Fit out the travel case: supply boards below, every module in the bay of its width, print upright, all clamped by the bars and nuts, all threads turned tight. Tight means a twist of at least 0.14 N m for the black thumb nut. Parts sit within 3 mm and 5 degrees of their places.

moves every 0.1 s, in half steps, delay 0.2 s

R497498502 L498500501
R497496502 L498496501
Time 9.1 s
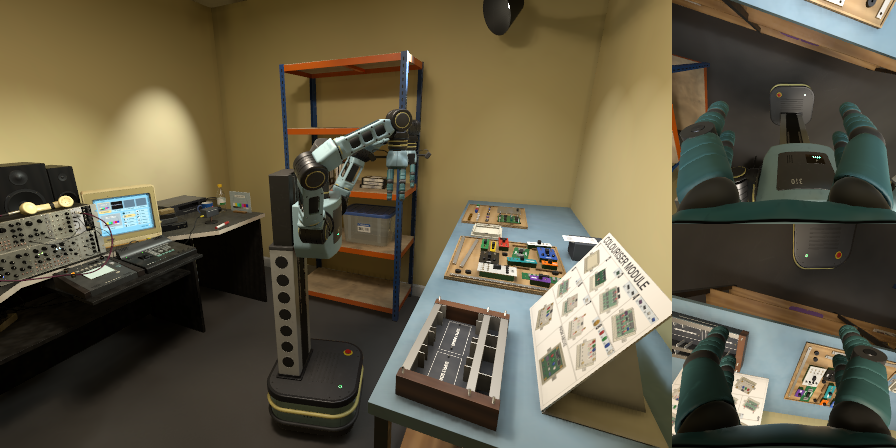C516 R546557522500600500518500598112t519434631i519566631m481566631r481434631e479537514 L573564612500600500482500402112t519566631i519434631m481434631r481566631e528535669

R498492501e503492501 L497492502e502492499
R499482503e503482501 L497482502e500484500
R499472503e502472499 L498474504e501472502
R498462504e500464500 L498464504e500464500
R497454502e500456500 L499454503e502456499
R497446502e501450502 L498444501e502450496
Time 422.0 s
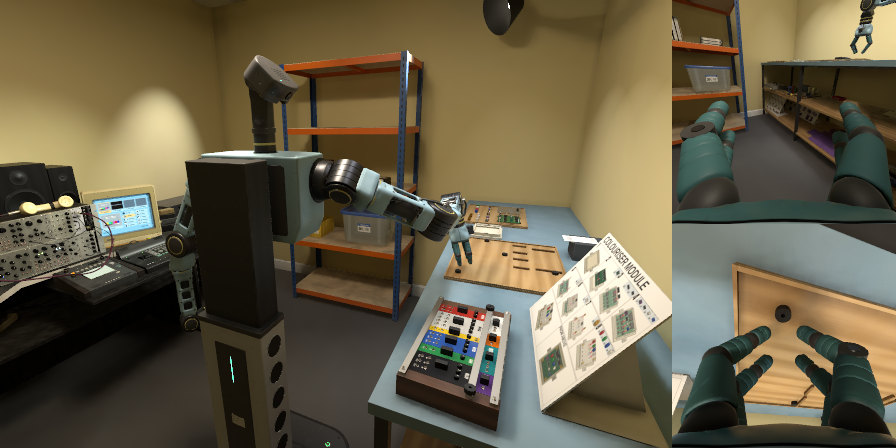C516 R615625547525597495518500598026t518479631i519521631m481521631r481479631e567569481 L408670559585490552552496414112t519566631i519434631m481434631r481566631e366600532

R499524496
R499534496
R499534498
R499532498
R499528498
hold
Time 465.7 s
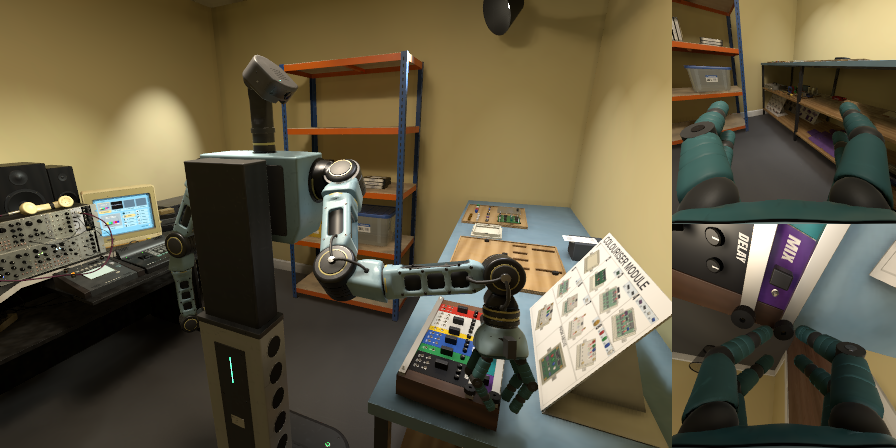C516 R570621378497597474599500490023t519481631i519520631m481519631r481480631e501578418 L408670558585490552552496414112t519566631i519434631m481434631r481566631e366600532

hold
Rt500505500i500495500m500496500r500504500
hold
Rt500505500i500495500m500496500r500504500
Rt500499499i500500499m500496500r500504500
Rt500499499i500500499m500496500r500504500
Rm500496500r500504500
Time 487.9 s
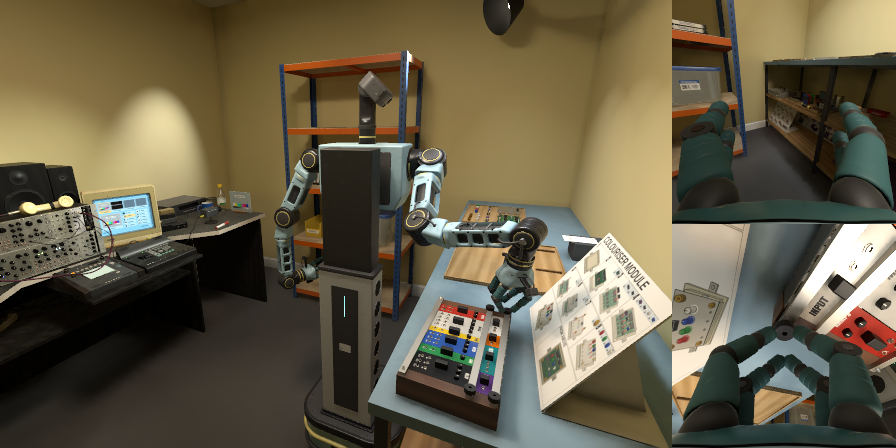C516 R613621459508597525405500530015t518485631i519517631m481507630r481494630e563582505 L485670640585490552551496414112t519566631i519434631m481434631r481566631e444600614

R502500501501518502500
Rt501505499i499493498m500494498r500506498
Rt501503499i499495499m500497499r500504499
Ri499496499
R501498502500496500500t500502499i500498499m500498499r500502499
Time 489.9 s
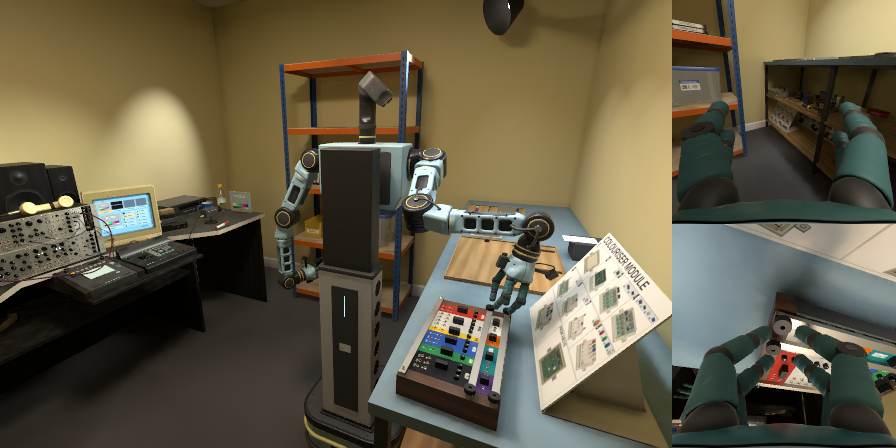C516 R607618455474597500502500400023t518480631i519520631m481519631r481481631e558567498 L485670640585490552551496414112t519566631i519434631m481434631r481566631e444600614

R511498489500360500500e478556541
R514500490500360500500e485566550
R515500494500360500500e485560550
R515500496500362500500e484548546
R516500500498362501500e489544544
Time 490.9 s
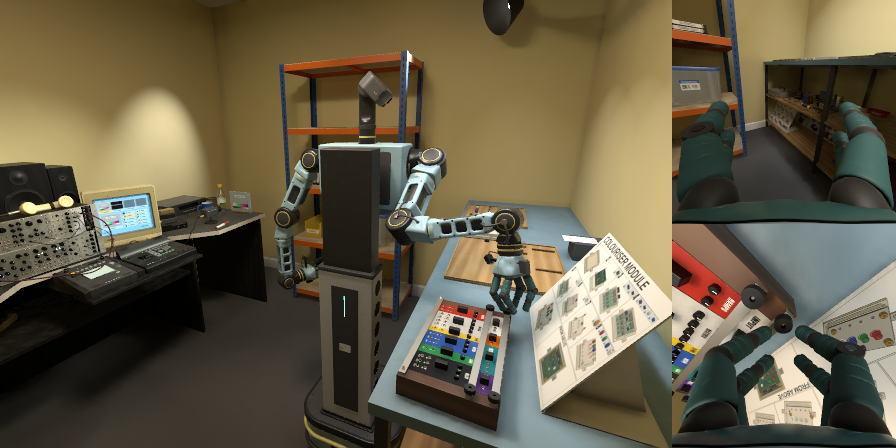C516 R613618451512597478587500549023t518480631i519520631m481519631r481481631e551583513 L485670640585490552551496414112t519566631i519434631m481434631r481566631e444600614

R509502516499360498500e505492486
R505506517499360498500e506482478
R503508518500360500500e506472469
R497512518500360500500e509466466
R496510516500384500500e510472470
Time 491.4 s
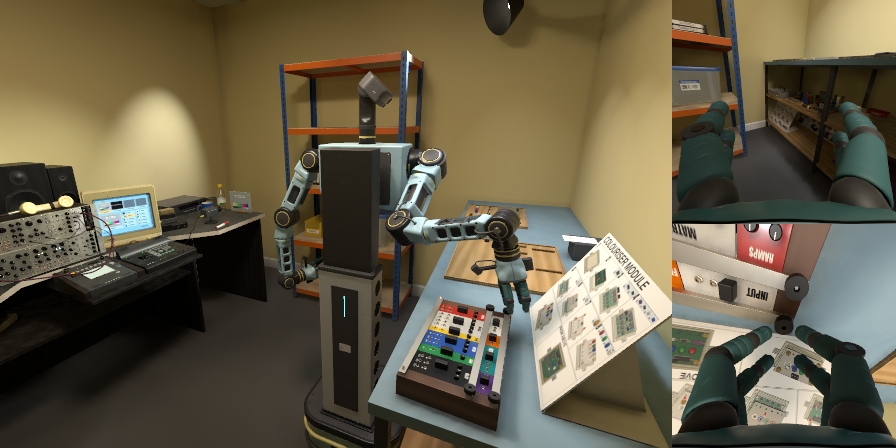C516 R616619455525597503492499600023t518480631i519520631m481519631r481481631e552581510 L485670640585490552551496414112t519566631i519434631m481434631r481566631e444600614

R498504509499428498500
hold
hold
R501500502
R501500502
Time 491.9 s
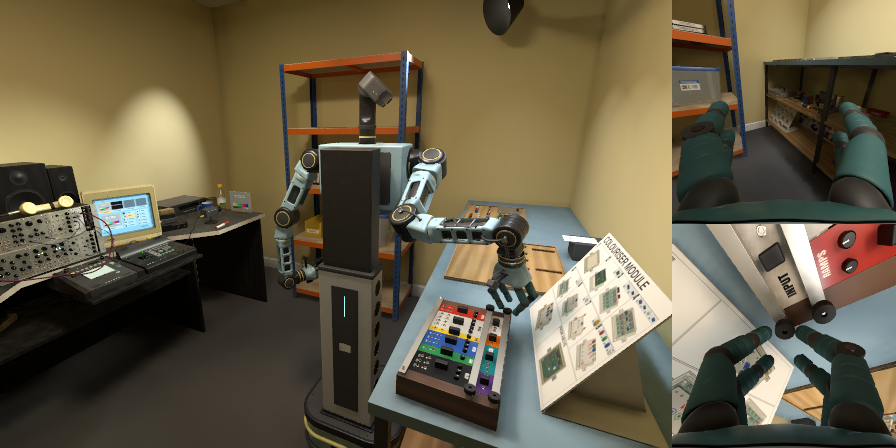C516 R615620457521597515443500582023t518480631i519520631m481519631r481481631e553577506 L485670640585490552551496414112t519566631i519434631m481434631r481566631e444600614

Rt500505500i500494500m500495500r500505500
R501502502500506500500
R502504501500512500500t500503500i500498500m500498500r500502500
R502504499500522500500t500502498i500494497m500497498r500503498
R503502497501534502500t500505497i500490495m500492496r500507496
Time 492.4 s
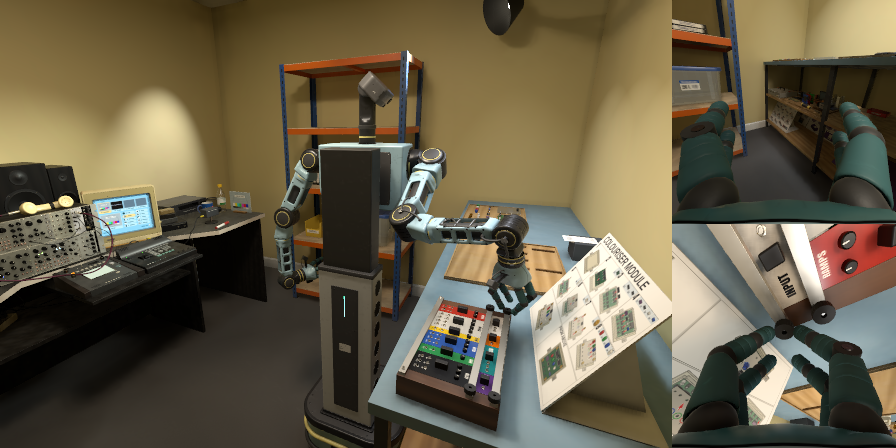C516 R615621457522597514446500584018t518483631i519517632m481515631r481484631e553577506 L485670640585490552551496414112t519566631i519434631m481434631r481566631e444600614

R504502493501570502500t500507497i500487495m500490496r500510496
R505500488499608502500m500491497r500509497e492528531
R502500485498634501500i500488495e494538539
R500500484498644501500i500487495e500540539
R496500485498648501500t500508498i500486495m500496499r500504499e509538533
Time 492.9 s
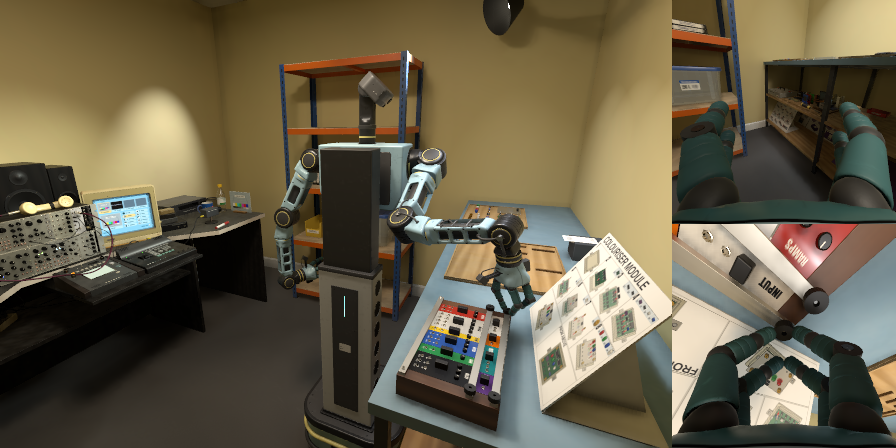C516 R616621455525597501499500600015t518484630i519516631m481507627r481493627e552582511 L485670640585490552551496414112t519566631i519434631m481434631r481566631e444600614

R492498486498648501500e520538528
R489500489500650500500
R487500491498650499500
R484500494498650501500
R485500498498648501500e562532506
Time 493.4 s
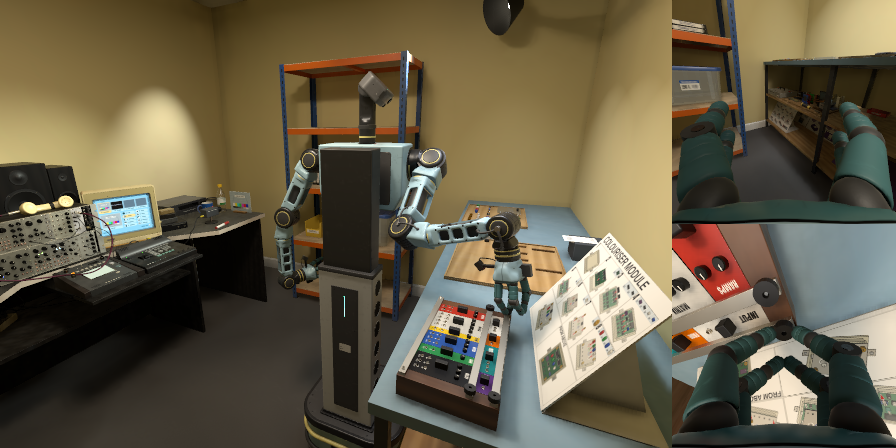C516 R613621451512597478588500547015t518485630i519516631m481506628r481493628e556590516 L485670640585490552551496414112t519566631i519434631m481434631r481566631e444600614

R484500502500648500500e573530503
R485500506498648501500
R488498510499642502500e563508489
R491498511499636502500e511468456
R494500514501636502500e468430428
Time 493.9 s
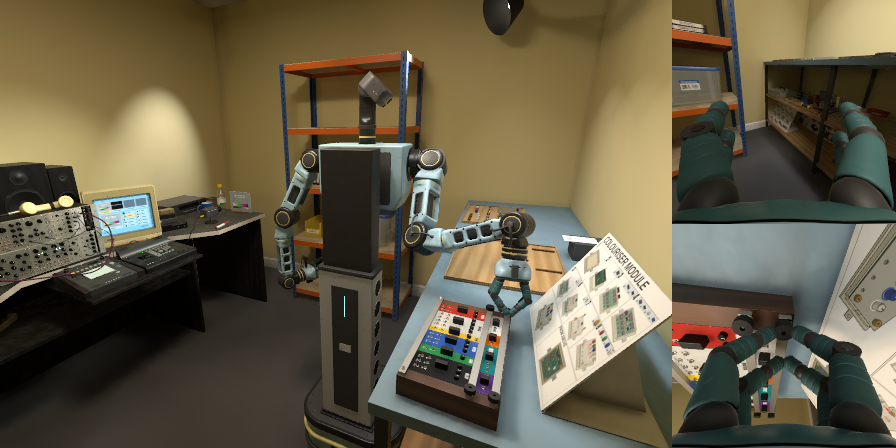C516 R609621452484597480577500436014t518484631i519515631m481506628r481493628e570595517 L485670640585490552551496414112t519566631i519434631m481434631r481566631e444600614

R492500517500640500500e453410420
R495500518500646500500e466414431
R499498519500650500500t501510496i499488495e484432448
R503498520500650500500e494452464
R507498519500650500500e499472480
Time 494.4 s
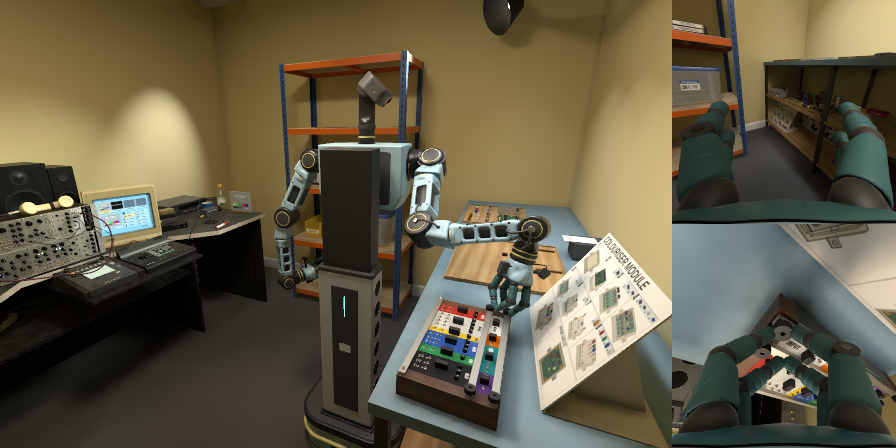C516 R607621455474596504483500402014t518484631i519515631m481506628r481493628e565580503 L485670640585490552551496414112t519566631i519434631m481434631r481566631e444600614

R511498516499648498500e502488491
R514500513499648498500e501506504
R517500510500648500500e502520514
R519500507500650500500e494520516
R519498503500650500500e490524524
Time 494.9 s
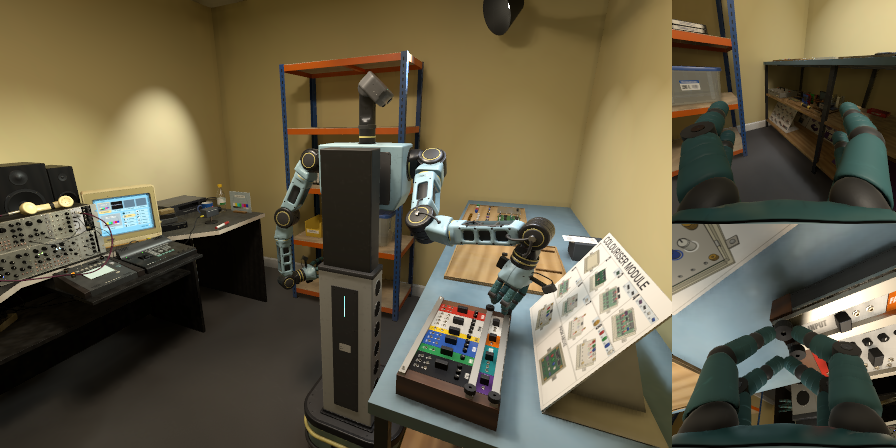C516 R610621459489597524408500460014t518485630i519515631m481506628r481493628e565578502 L485670640585490552551496414112t519566631i519434631m481434631r481566631e444600614

R518498499500648500500e490532530
R516500498500614500500
R508500498500566500500
hold
hold
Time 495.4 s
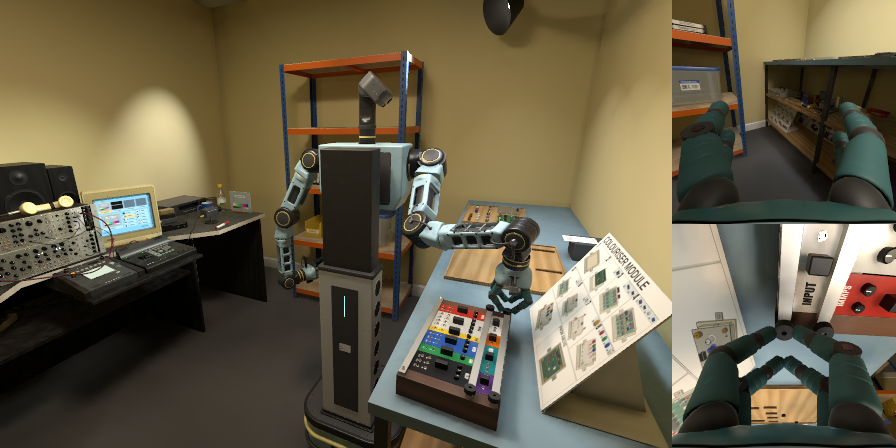C516 R613621458513596523414500550014t518485630i519516631m481506628r481493628e563584507 L485670640585490552551496414112t519566631i519434631m481434631r481566631e444600614

hold
R501498502500492500500t500507497i499487495
R499496502500478500500t500503499i500494498m500499499r500501499
R495492504500440500500t500499500i500501500m500501500r500499500
R491486505500402500500t500498500i500503500m500503500r500497500
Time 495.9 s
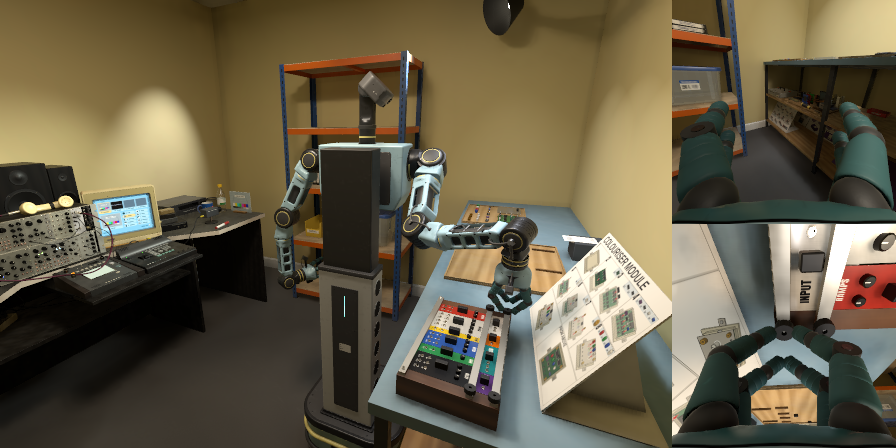C516 R613621459512596524411500545016t518484630i519516631m481507628r481493628e563584506 L485670640585490552551496414112t519566631i519434631m481434631r481566631e444600614

R486484502500374500500t500497500i500503500m500503500r500497500
R484484500500364500500
R485490498500362500500t500499500m500506501r500494501
R486494495500360500500m500508502r500493502
R488498493502360499500t500499501m500508503r500493503
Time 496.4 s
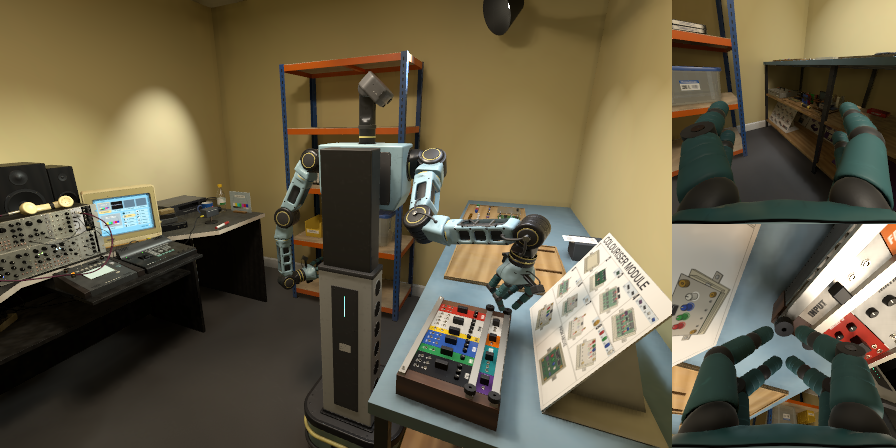C516 R610619458491597524406500465022t518481630i519520631m481510628r481489628e563575500 L485670640585490552551496414112t519566631i519434631m481434631r481566631e444600614

R489498489502360499500m500506502r500494502
R492498488502360499500
R494498485500360500500
R498500486500362500500e469478502
R502500485502362499500e470498512
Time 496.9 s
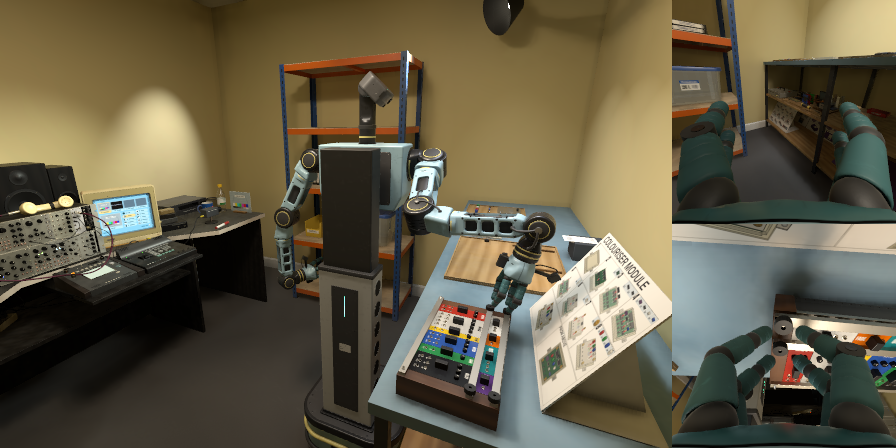C516 R608618455474596505482500402023t518480631i519520631m481518631r481482631e560568497 L485670640585490552551496414112t519566631i519434631m481434631r481566631e444600614

R506498486502360499500e473524524
R509500487502360499500m500501501e477548537
R512500490500360500500e480562547
R514500492500362500500e485564550
R515500496500360500500e484554548
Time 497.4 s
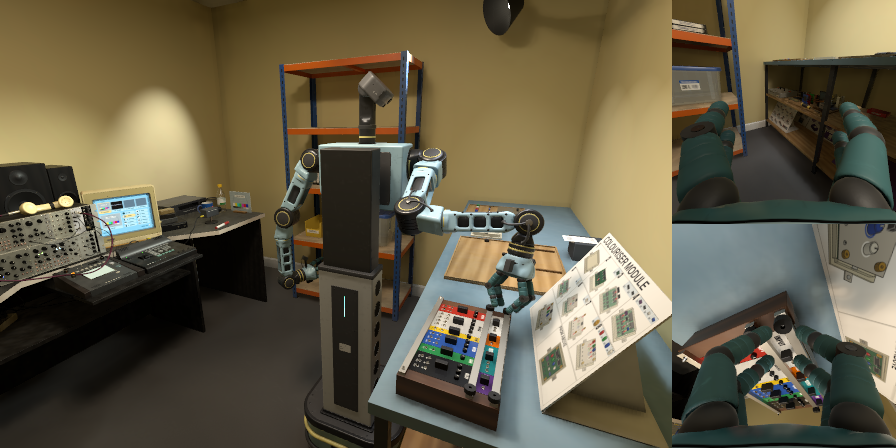C516 R609618451485597480582500442023t518480631i519520631m481519631r481481631e554573503 L485670640585490552551496414112t519566631i519434631m481434631r481566631e444600614

R516500498500360500500e488546545
R515500502498360501500e488536541
R518500503498360501500e495530533
R517500508498360501500e501526525
R515500510500360500500e499510511
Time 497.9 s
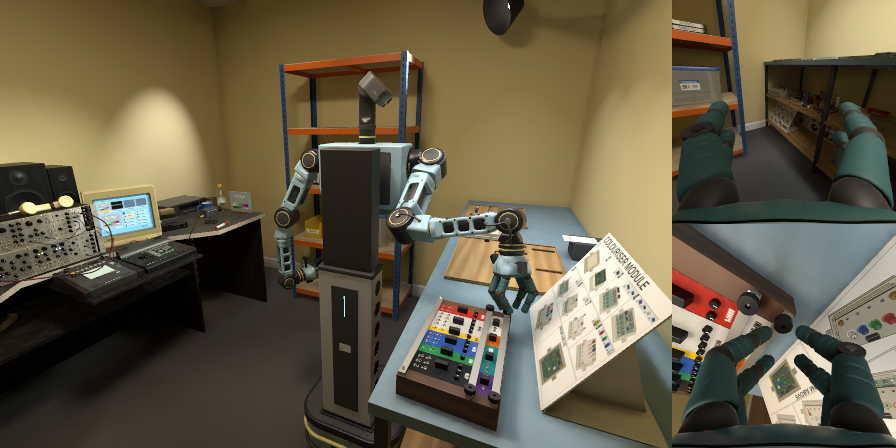C516 R613618451508597476595500530023t518480631i519520631m481520632r481481631e551582512 L485670640585490552551496414112t519566631i519434631m481434631r481566631e444600613

R512500513499360498500e500502500
R509500516499360498500e502492491
R507502517499360498500e503484482
R505506517500360500500e505474474
R501510518500360500500e507468467
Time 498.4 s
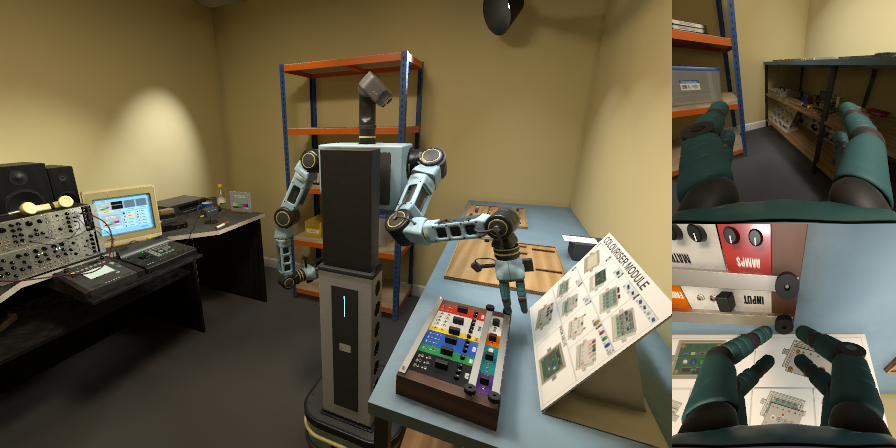C516 R615619454525597495523499597023t518480631i519520631m481520632r481481631e552583512 L485670640585490552551496414112t519566631i519434631m481434631r481566631e444600614

R497512518500368500500e511470466
R497508513499406498500
R498504509499450498500
hold
R501500502500496500500
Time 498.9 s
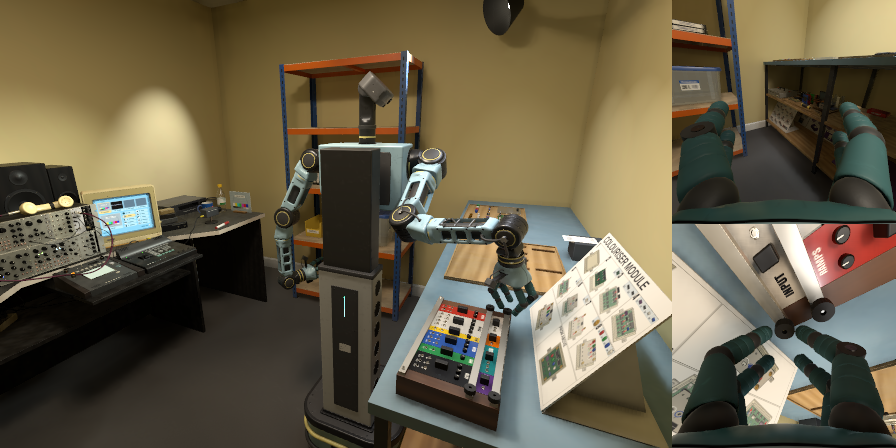C516 R615621457522597515445500583023t518480631i519520631m481520632r481481631e553577506 L485670640585490552551496414112t519566631i519434631m481434631r481566631e444600614

hold
hold
hold
R501502502500506500500t500506500i500495500m500494500r500504501
R502502501500514500500
R502502499500522500500i500495500
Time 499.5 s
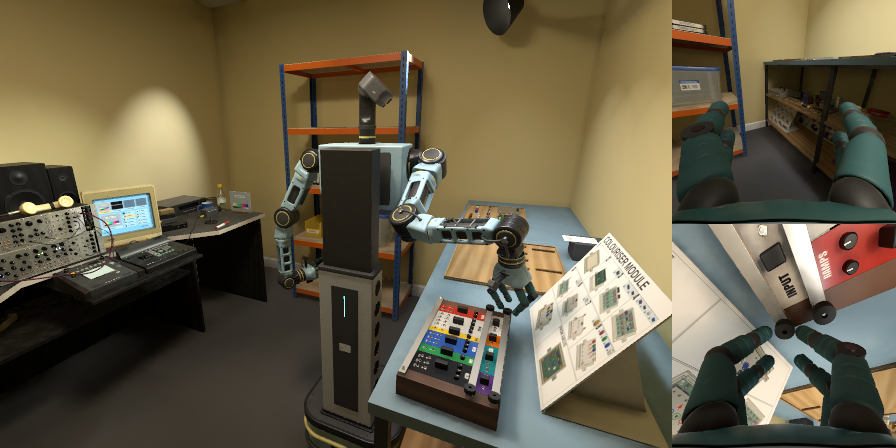C516 R615621457521597515444500583021t518481631i519519631m481519632r481481631e554577506 L485670640585490552551496414112t519566631i519434631m481434631r481566631e444600614

R503502497500534500500t500502498i500496498m500496498r500503498
R502502493499570502500t500506497i500491496m500492496r500507496
R503502489499608502500t500507497i500489495m500491496r500508496
R502500485498634501500t500508497i500487495m500491496r500509496e494536537
R500500485500644500500e504540538
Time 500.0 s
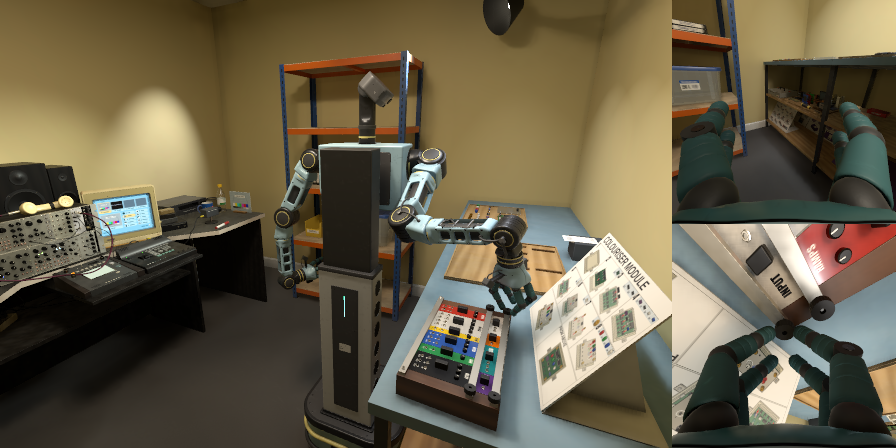C516 R615621456524597508470499595016t518485631i519517631m481510629r481488629e552580509 L485670640585490552551496414112t519566631i519434631m481434631r481566631e444600614

R496500485500648500500t500509497i500486495m500495498r500505498e512542534
R494500485500650500500e522538527
R490498488498650501500r500504499e531538523
R487498491498650501500e542536515
R486498495498648501500e551534511
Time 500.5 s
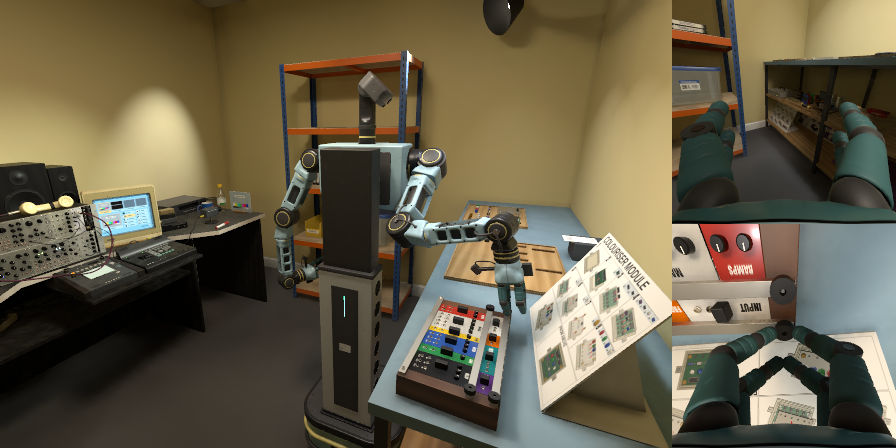C516 R614621452516597481576500565014t518485630i519516631m481505628r481493627e555588516 L485670640585490552551496414112t519566631i519434631m481434631r481566631e444600614

R485500498498648501500e561530504
R486498502499648502500e571526501
R485498506499650502500
R488498510501646502500e563506487
R491500511500640500500e508466452
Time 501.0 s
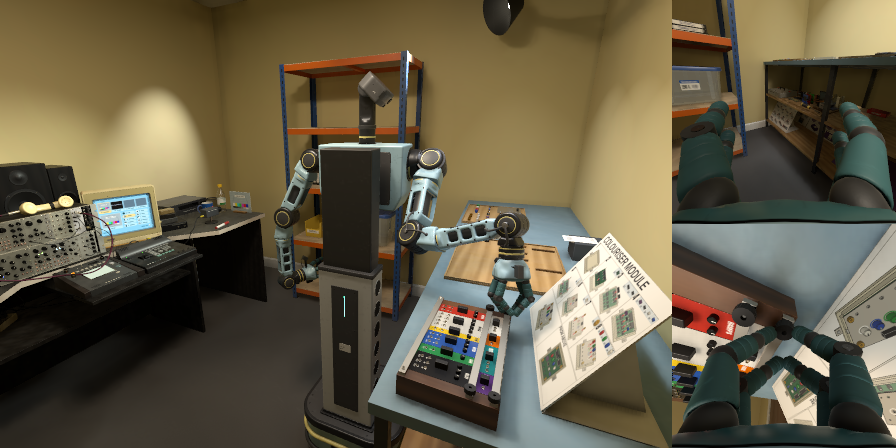C516 R610621451493597476596500473014t518485631i519516631m481506628r481493628e567595517 L485670640585490552551496414112t519566631i519434631m481434631r481566631e444600614

R494500514501640502500e467428426
R492498515499644502500e454408417
R495498518501648502500e471414431
R499498519500650500500e484432450
R503498520500650500500e495454466
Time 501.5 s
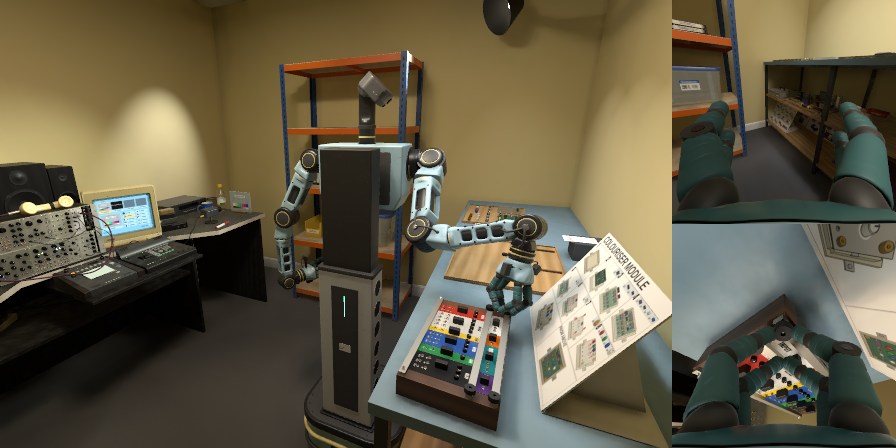C516 R607621454475597494524500403014t518484631i519515630m481506628r481493628e565583505 L485670640585490552551496414112t519566631i519434631m481434631r481566631e444600614

R507498519500650500500e500474479
R511498516500648500500e502492493
R514498513500648500500e503508503
R517498510500648500500e502520514
R519500507500648500500e493520519
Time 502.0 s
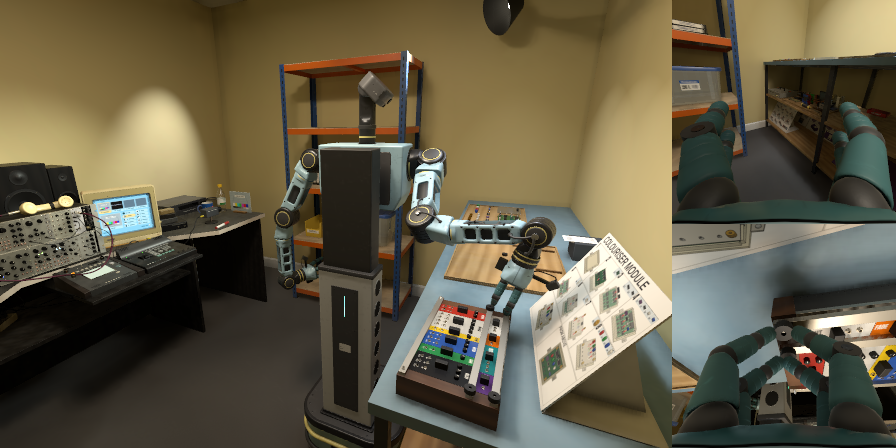C516 R609621458483596520425500434014t518485631i519515631m481506628r481493628e565577501 L485670640585490552551496414112t519566631i519434631m481434631r481566631e444600614

R519500503500648500500e488526524
R518498499500646500500
R514498498500610500500
R508498500500562500500
hold
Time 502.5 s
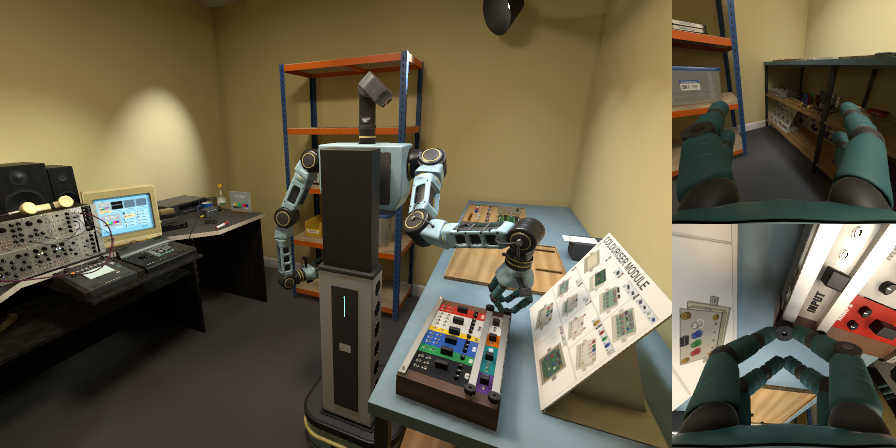C516 R613621459509596525407500536014t518485631i519516631m481506628r481493628e563583506 L485670640585490552551496414112t519566631i519434631m481434631r481566631e444600614

hold
hold
Rt501508497i499486495
Ri499486495
Ri499486495
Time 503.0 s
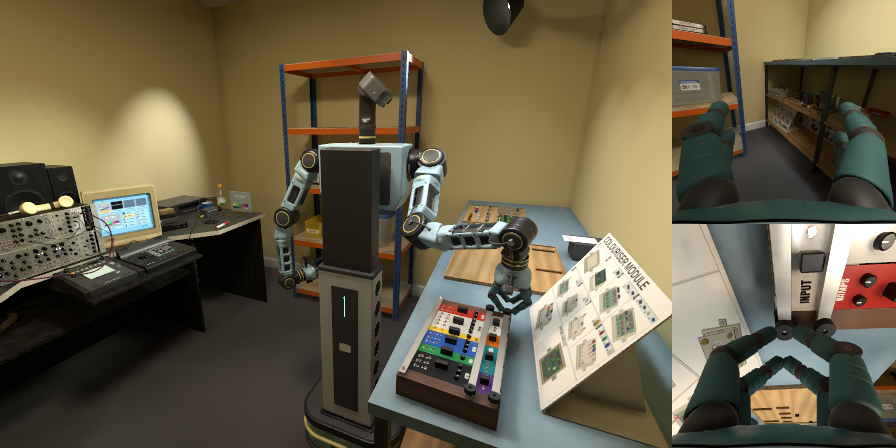C516 R614621458513596523414500551014t518485631i519516631m481506628r481493628e563584507 L485670640585490552551496414112t519566631i519434631m481434631r481566631e444600614

R501498502i499486495
Ri499486495
Ri499486495
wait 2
R499496502500492500500t500505498i499492497m500498499r500502499
R499494502500478500500t500501500i500499500m500499500r500501500
R495490504500442500500t500498500i500502500m500502500r500498500
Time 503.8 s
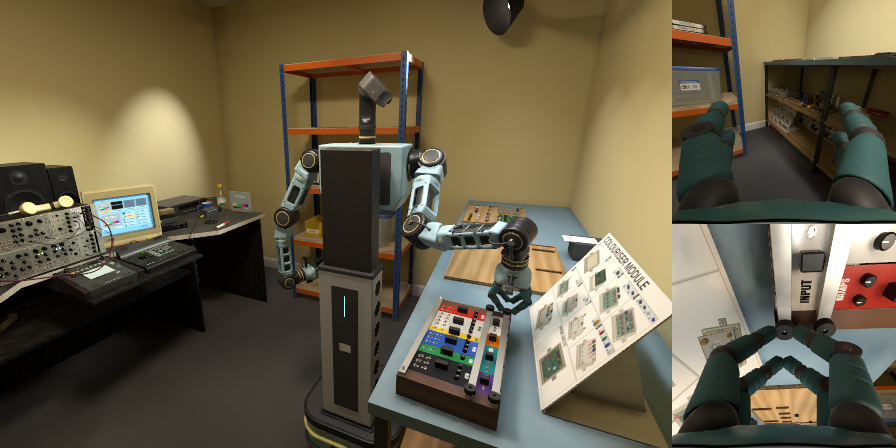C516 R613621458513596523413500549015t519485631i519516631m481506628r481493628e563584507 L485670640585490552551496414112t519566631i519434631m481434631r481566631e444600614

R489486505500404500500t500496500i500504500m500504500r500496500
R485484504500376500500
R484486502500364500500t500498500i500501500m500506501r500496501
R485490498500360500500t500499500m500507502r500494502
R486494494500360500500m500508502r500493502
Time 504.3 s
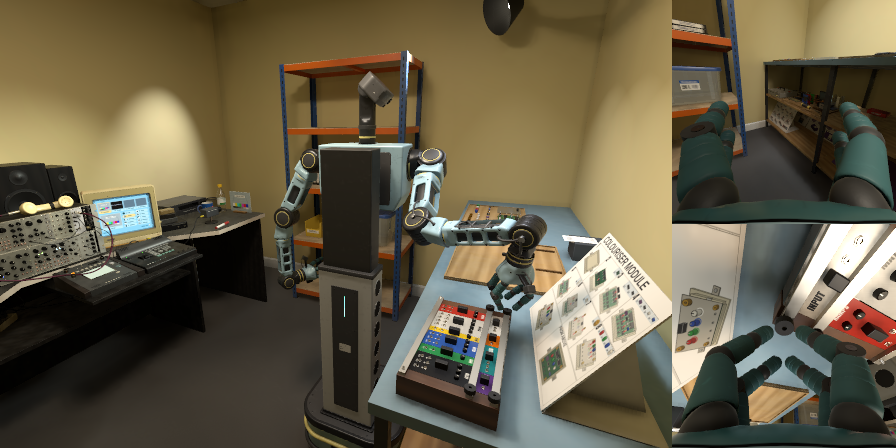C516 R611619459496597526401500486023t519481631i519520631m481510628r481489628e563577501 L485670640585490552551496414112t519566631i519434631m481434631r481566631e444600614

R487498491500360500500m500507502r500494502
R489500489502360499500
R492500488502360499500m500503501r500497501
R494498487502360499500
R498498486502360499500e472482504
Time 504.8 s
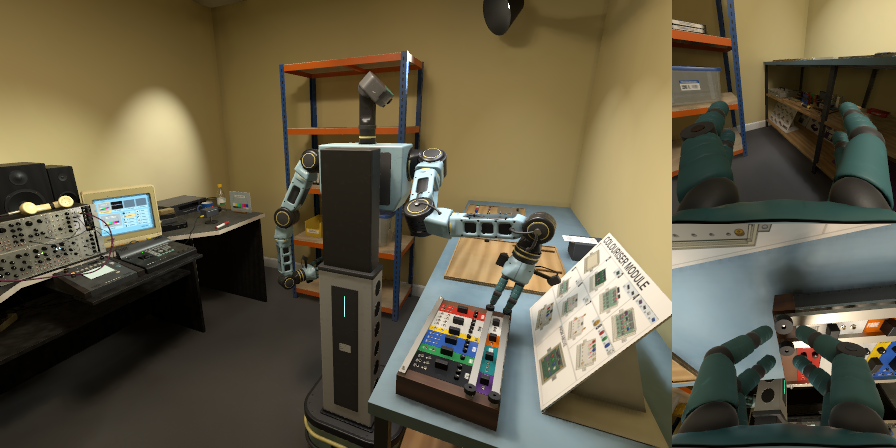C516 R608618456476597510462500407023t519481631i519520631m481518630r481482630e561569497 L485670640585490552551496414112t519566631i519434631m481434631r481566631e444600614

R502498485500360500500e470496512
R506500486500360500500e473524524
R509500487500362500500e477546536
R512500490502362499500e482562547
R514500492500360500500e483562550
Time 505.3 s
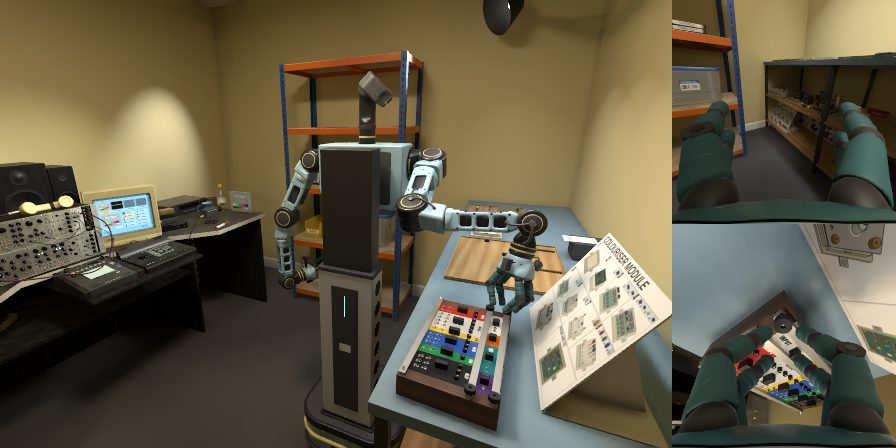C516 R608618452481597483568500427023t519481631i519520631m481519631r481481631e555570500 L485670640585490552551496414112t519566631i519434631m481434631r481566631e444600614

R515500496500360500500e484552548
R516500498498360501500e488546545
R517500502498360501500e490538540
R518500503498360501500e495532533
R515500508500360500500e501526525
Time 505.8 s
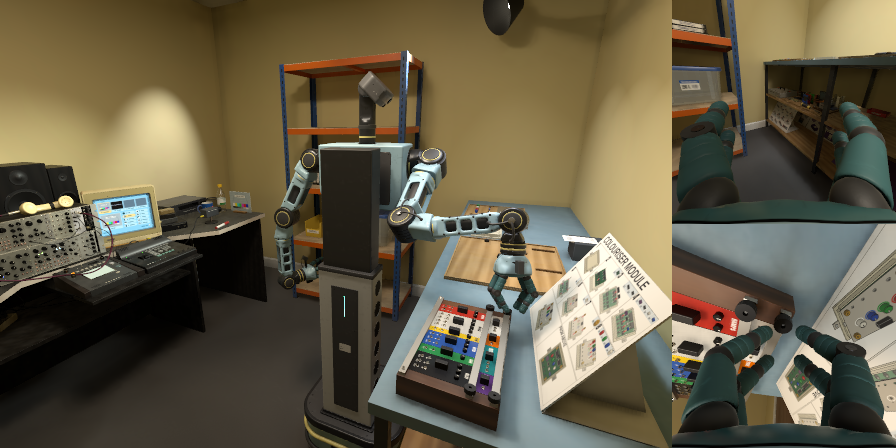C516 R612618451503597475599500510023t519481631i519520631m481519631r481481631e552581510 L485670640585490552551496414112t519566631i519434631m481434631r481566631e444600614

R513500511500360500500e497510511
R512500513500360500500e500500500
R511500516499360498500e504492491
R507502519499360498500e503484482
R505506517499360498500e505476474
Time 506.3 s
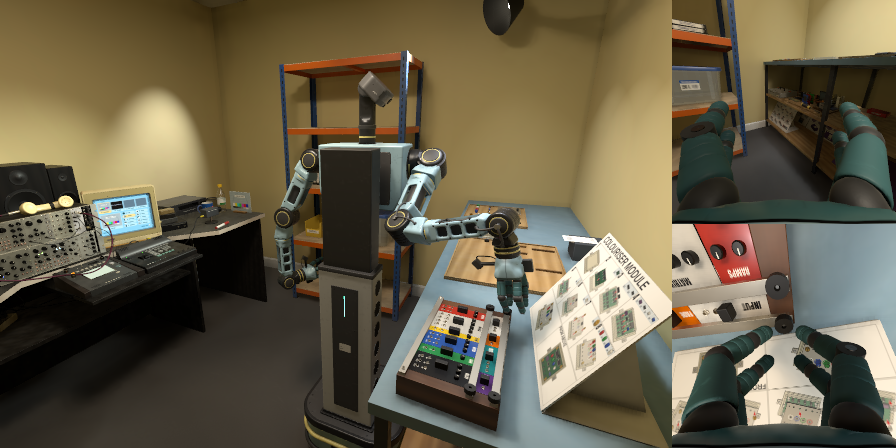C516 R615618454524597492533499595023t519481631i519520631m481519631r481481631e552583512 L485670640585490552551496414112t519566631i519434631m481434631r481566631e444600614

R501512518500360500500e507468467
R497512518500368500500e511468466
R497508513500406500500
R498504507500450500500
hold
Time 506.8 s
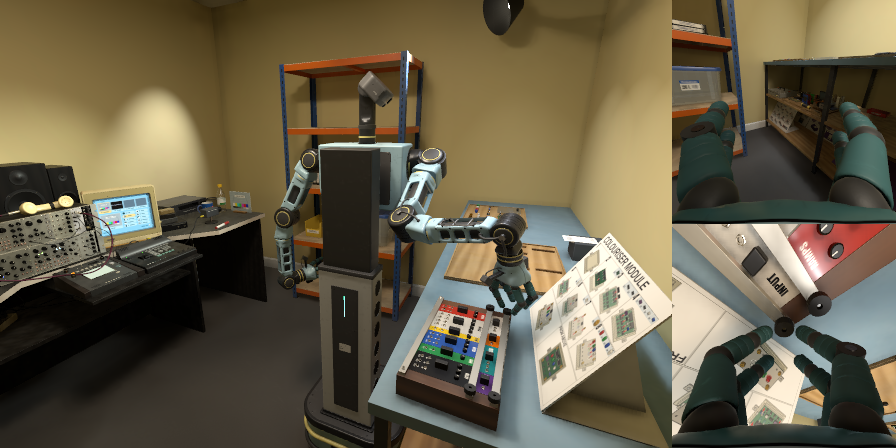C516 R615620457522597514450499586023t519481631i519520631m481519631r481481631e553578506 L485670639585490552551496414112t519566631i519434631m481434631r481566631e444600614

R501500502500496500500
hold
hold
R501500502500506500500t500505500i500494500m500496500r500504500
R502502501500512500500
R502502499500522500500m500496500r500504500
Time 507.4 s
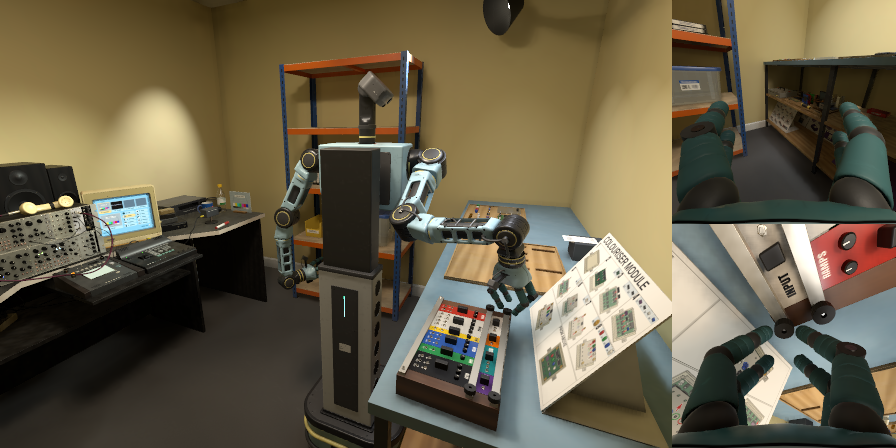C516 R615621457521597515444499583019t519483631i519518631m481518631r481482631e554577506 L485670640585490552551496414112t519566631i519434631m481434631r481566631e444600614

R503502497500536500500t500502499i500496498
R504502493498570501500t500505498i500491497m500494498r500506498
R504502491498604501500t500508496i500486494m500490495r500511495e490530532
R503502487498628501500t500509496i500485494m500489495e494538537
R500502485500638500500t500509497i500485494r500508497e502540537
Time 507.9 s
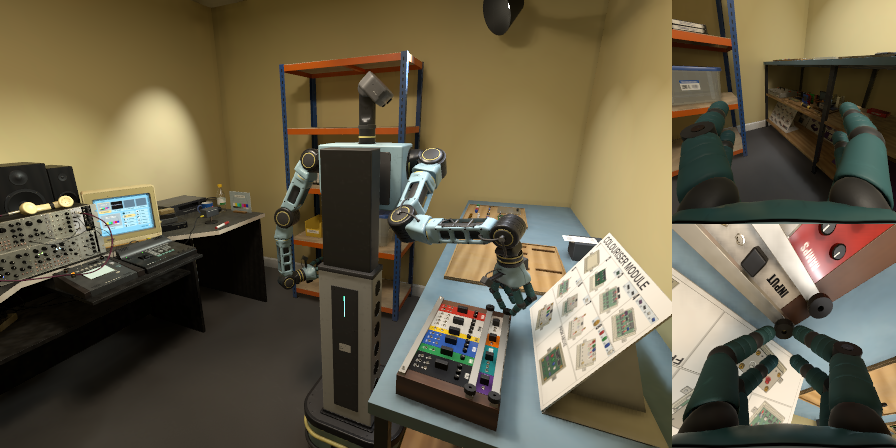C516 R615621456524597506478500598016t519484631i519516631m481511629r481489629e552580509 L485670640585490552551496414112t519566631i519434631m481434631r481566631e444600614

R496500485500642500500i500486495e509538533
R494500485500644500500m500497499e518536528
R490500488498644501500e527536522
R489500491498644501500e536534517
R486500494498644501500e547532512
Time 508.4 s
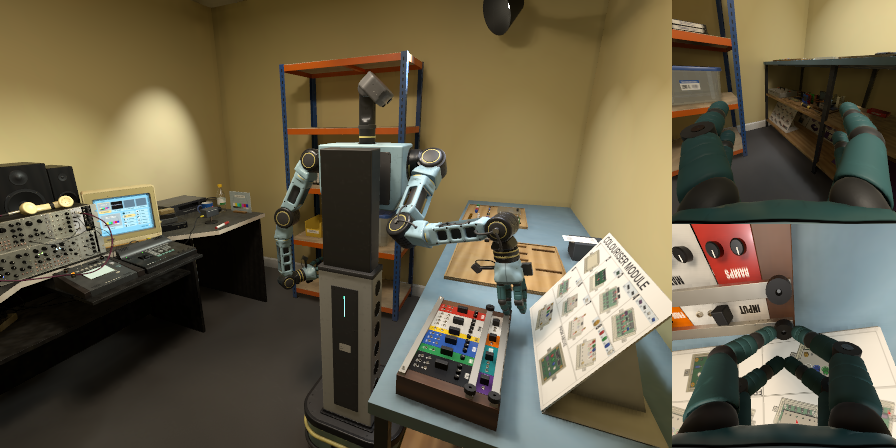C516 R614621452515597480579500561014t518485630i519516631m481507627r481494627e554588516 L485670640585490552551496414112t519566631i519434631m481434631r481566631e444600614

R487500497498644501500e556530507
R485500500498644501500e565528503
R485500504499642502500
R486502508501640502500
R490500509501634502500e534490474
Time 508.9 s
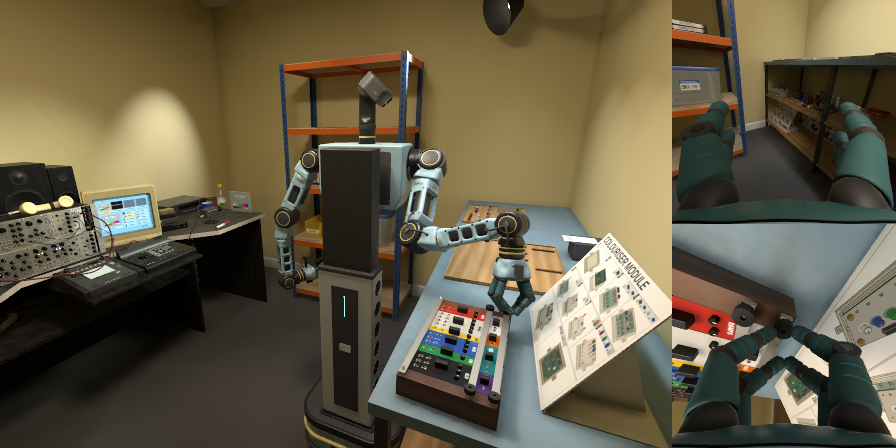C516 R610621451490597477592500461014t519485630i519515631m481507627r481494627e566594517 L485670640585490552551496414112t519566631i519434631m481434631r481566631e444600614

R492500508499598502500e504476468
R495500505499554502500e487476475
hold
hold
hold
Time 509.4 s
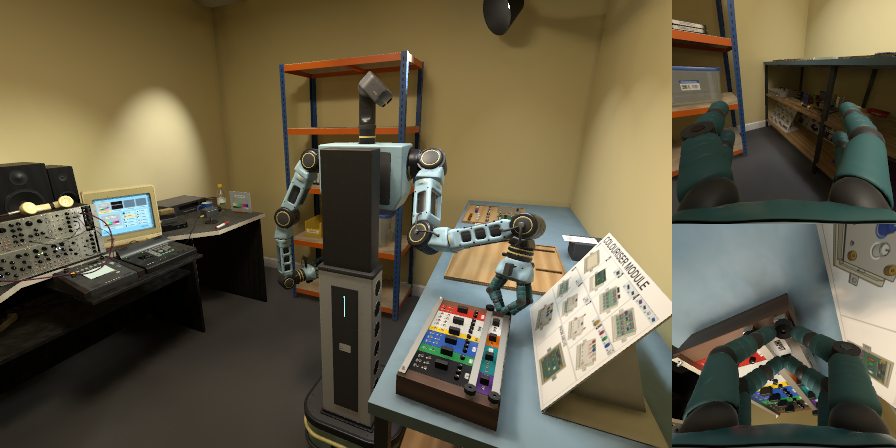C516 R608621452479597485559501420014t518485631i519515631m481507627r481494627e570592513 L485670640585490552551496414112t519566631i519434631m481434631r481566631e444600613

hold
R500500500500492500500t500505498i500493497m500498499r500502499
R502498499500478500500t500501500i500499500m500499500r500501500
R505494496500446500500t500498500i500502500m500502500r500498500
R509490495500414500500t500497500i500503500m500504500r500496500
R513490494499392498500m500503500r500497500
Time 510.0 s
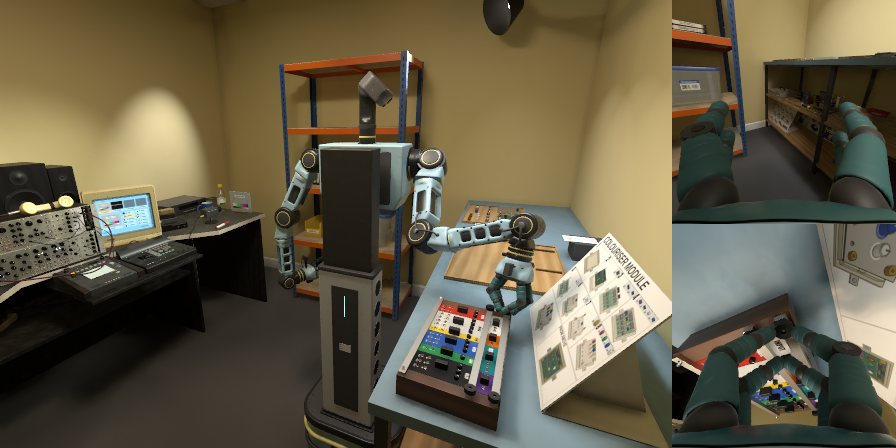C516 R608621452481597483569501427017t518483631i519517631m481507628r481493628e567591513 L486670640585490552551496414112t519566631i519434631m481434631r481566631e444600613

R513496496501382498500
R514504498502380499500i500501500m500505502r500494502
R515510500502386499500i500501500m500507502r500492502
R511510501499420498500m500507503r500492503
R507506502499458498500m500506502
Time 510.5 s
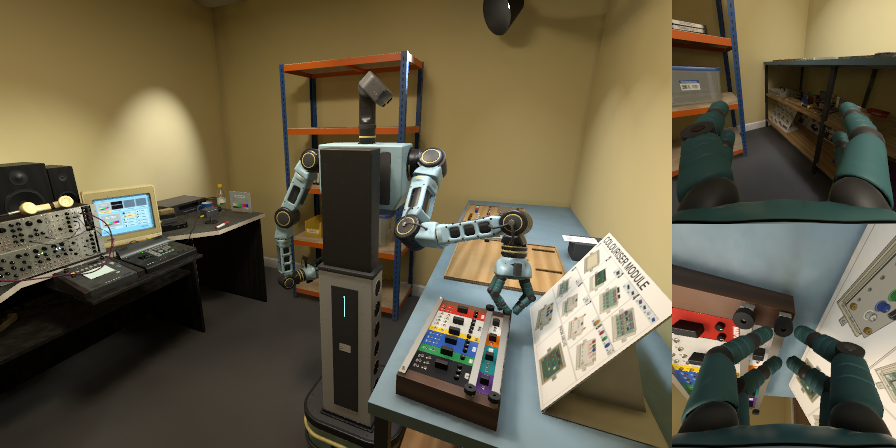C516 R611620451497597475600501493021t518481631i519519631m481512628r481488628e556586513 L485670640585490552551496414112t519566631i519434631m481434631r481566631e444600613

Rt500499500r500497501
Rr500498501
R501500502
hold
hold
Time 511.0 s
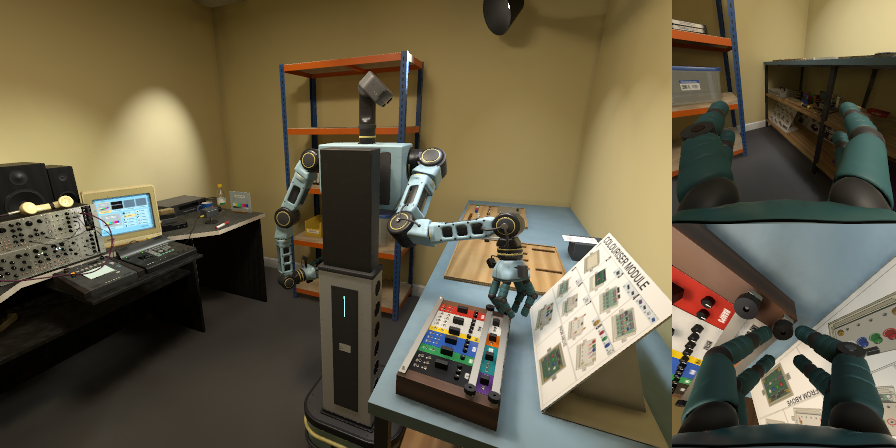C516 R612621451505597475598500520023t518480631i519519631m481519631r481481631e553585513 L485670640585490552551496414112t519566631i519434631m481434631r481566631e444600613

hold
Rt500504500i500495500m500496500r500506500
hold
Rt500504500i500495500
Rt500499500i500501500m500496500r500505500
Rm500496501
Rt500501499i500497499m500501500r500501499
Rt500510497i500484494m500490495r500512494
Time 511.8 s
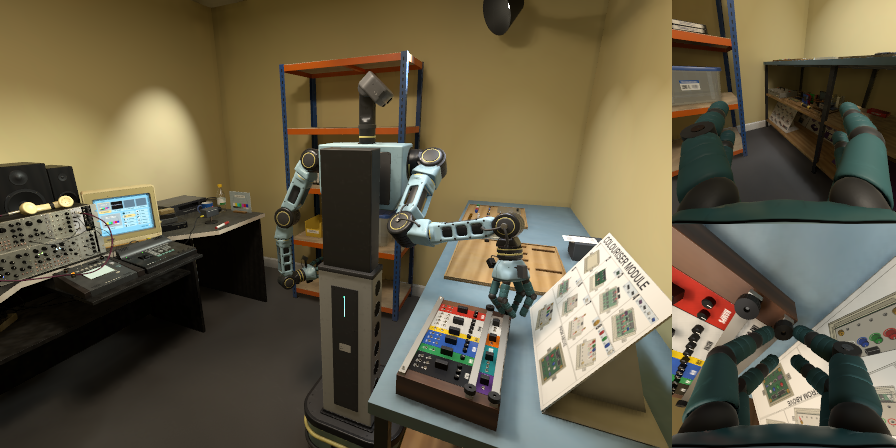C516 R612621451505597475598500520019t518482631i519518632m481514631r481487631e553585513 L485670640585490552551496414112t519566631i519434631m481434631r481566631e444600613

Rt500518493i500473487m500478488r500523487
Rt500522490i500467481m500471483r500529482
R501500502500508500500m500477486r500522486
R499500502500516500500r500522486e509510504
R497500503500530500500t501518492i500471485m500481489r500519489
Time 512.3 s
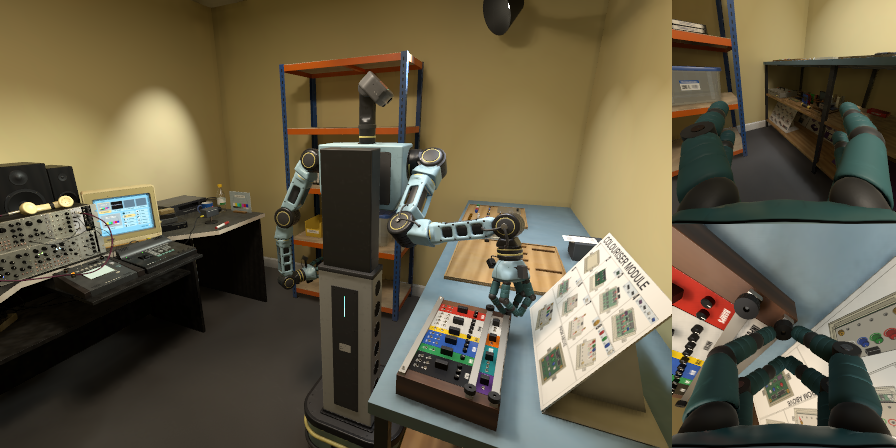C516 R612621451505597475598500519014t518485630i519515631m481506628r481496627e553585513 L485670639585490552551496414112t519566631i519434631m481434631r481566631e444600613

R496500501498538501500t501515494i500475488m500485492r500515492
R496500501498544501500t501517492i500472485m500482489r500518489
R497500503500548500500t500520491i500469483m500479488r500521487
R495500504500548500500t500521490i500468481m500478486r500522485
R497500503500548500500
